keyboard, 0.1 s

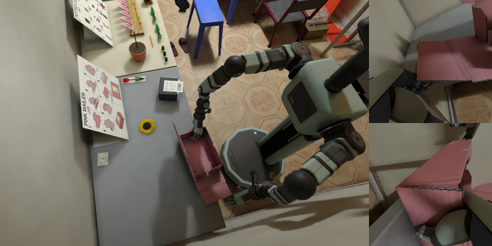R 89 1140 434, -48 86 -18, 25 -6 -96, 5, tips 15 30 104, 17 46 104, 4 48 103, -10 48 102. L 284 1125 122, -26 93 28, 80 4 60, 78, tips 12 7 104, 17 -83 106, 3 -85 106, -10 -86 102. Base. Camera 1161, 4 91 41, 100 -4 0

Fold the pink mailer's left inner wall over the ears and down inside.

R> x5 L> a3 r11 w4 k2 e4 j1 index 0 -1 -1
